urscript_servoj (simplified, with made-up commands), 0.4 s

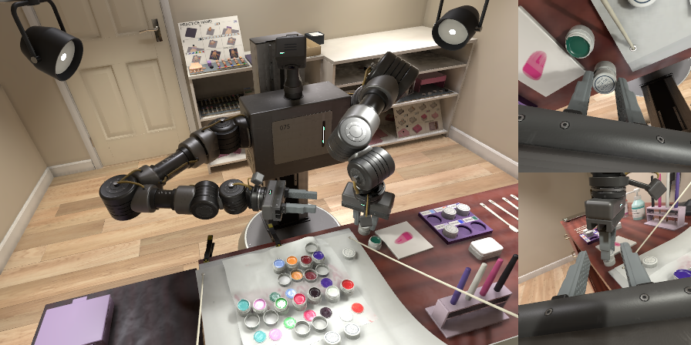R joints 82 63 -90 141 3 -14 -97, 458 -105 96, 45 89 0, 89 -45 -2, 42. L joints 130 -14 -130 72 -70 60 117, 514 22 33, -18 16 -97, -72 -69 2, 30. Torso joints 397. Base. Camera 1029 -355 623, -81 17 -57, 26 96 -8
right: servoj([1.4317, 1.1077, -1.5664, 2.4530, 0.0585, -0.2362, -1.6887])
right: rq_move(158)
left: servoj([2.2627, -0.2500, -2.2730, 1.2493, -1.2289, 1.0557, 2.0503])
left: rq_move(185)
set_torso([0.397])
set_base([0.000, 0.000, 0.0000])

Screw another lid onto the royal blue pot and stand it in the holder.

right: servoj([1.4301, 1.1109, -1.5665, 2.4520, 0.0599, -0.2319, -1.6897])
left: servoj([2.2534, -0.1400, -2.1435, 1.3706, -1.2056, 0.9009, 2.1568])
left: rq_move(252)
set_base([0.000, 0.000, 0.0002])
